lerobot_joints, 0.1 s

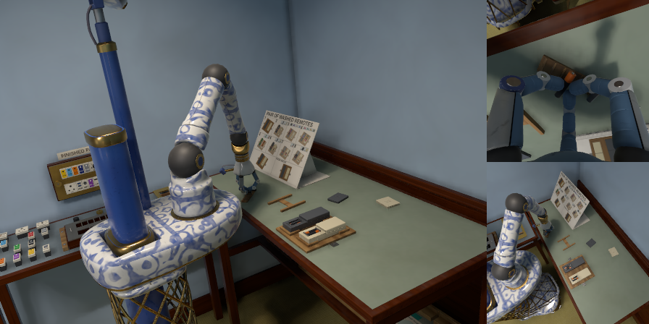R joints -31 46 6 108 -10 26 8, 420 262 28, 1 0 -100, 80 60 1, 7, tips 0 -15 133, 7 7 130, -8 7 130. Torso joints 584. Base. Camera -424 -1153 760, 48 81 -34, 83 -55 -13
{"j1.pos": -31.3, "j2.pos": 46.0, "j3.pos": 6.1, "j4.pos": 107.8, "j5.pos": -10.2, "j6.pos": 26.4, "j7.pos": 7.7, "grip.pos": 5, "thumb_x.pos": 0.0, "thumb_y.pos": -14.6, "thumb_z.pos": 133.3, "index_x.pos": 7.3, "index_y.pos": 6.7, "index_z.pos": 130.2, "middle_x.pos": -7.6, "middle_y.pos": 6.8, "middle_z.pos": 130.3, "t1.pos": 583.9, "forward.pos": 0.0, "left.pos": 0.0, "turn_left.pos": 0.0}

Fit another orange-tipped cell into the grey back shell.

{"j1.pos": -31.2, "j2.pos": 45.7, "j3.pos": 6.2, "j4.pos": 107.8, "j5.pos": -10.2, "j6.pos": 26.7, "j7.pos": 7.6, "grip.pos": 0, "thumb_x.pos": 0.0, "thumb_y.pos": -8.8, "thumb_z.pos": 129.6, "index_x.pos": 5.5, "index_y.pos": 2.6, "index_z.pos": 128.0, "middle_x.pos": -5.7, "middle_y.pos": 2.5, "middle_z.pos": 128.0, "t1.pos": 583.9, "forward.pos": 0.0, "left.pos": 0.0, "turn_left.pos": 0.0}
